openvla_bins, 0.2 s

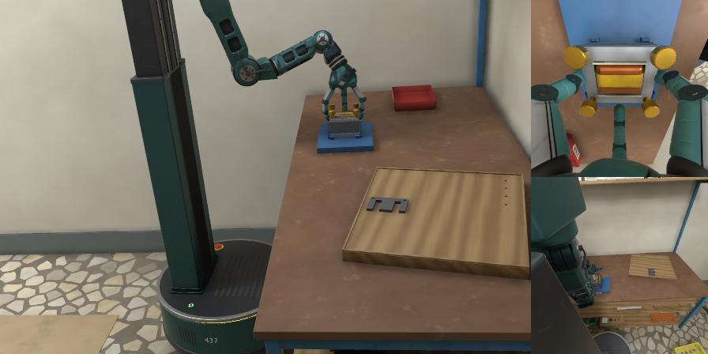R 264 -217 2037, 11 90 42, -79 -18 59, 81, tips 0 -61 153, 53 31 153, -21 12 148. Base. Camera 774, -10 -90 -42

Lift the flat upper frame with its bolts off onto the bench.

128 128 128 128 128 128 102 128 135 125 122 124 122 131 126 125 128 128 128
